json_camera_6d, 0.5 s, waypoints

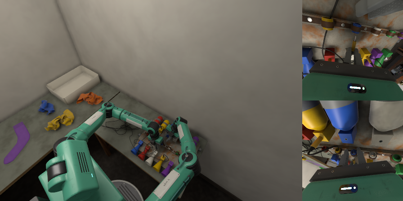R 118 310 1187, -50 70 50, 77 63 -11, 27. L 49 366 1130, 17 84 52, 80 19 -56, 10. Base. Camera 1145, 1 -65 -76
{"right": {"position": [0.118, 0.310, 1.187], "rotation": [0.389, -0.336, 0.858, 0.773, 0.626, -0.106], "gripper": 0.027}, "left": {"position": [0.049, 0.366, 1.130], "rotation": [0.571, -0.515, 0.640, 0.804, 0.192, -0.563], "gripper": 0.010}, "base": [0.000, 0.000, 0.000]}

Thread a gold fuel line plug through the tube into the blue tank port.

{"right": {"position": [0.112, 0.318, 1.192], "rotation": [0.389, -0.335, 0.858, 0.773, 0.626, -0.106], "gripper": 0.027}, "left": {"position": [0.052, 0.371, 1.138], "rotation": [0.568, -0.546, 0.616, 0.800, 0.188, -0.570], "gripper": 0.000}, "base": [0.000, 0.000, 0.000]}
